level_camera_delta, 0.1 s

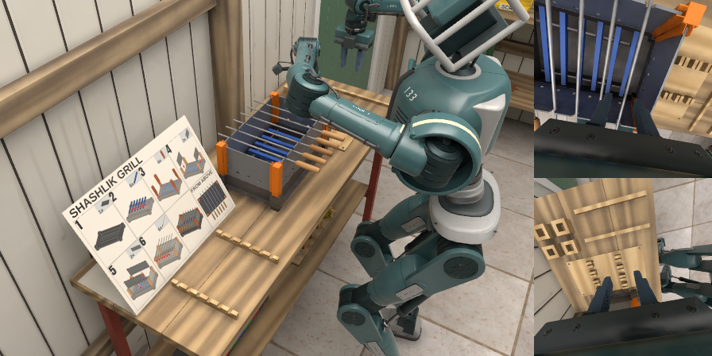R 272 823 1468, 0 100 0, 86 0 -50, 38. L 113 877 1279, 0 100 0, 50 0 86, 38. Base. Camera 1041, 0 67 75, 100 0 0

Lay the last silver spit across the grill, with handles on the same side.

R500500500 L507461472
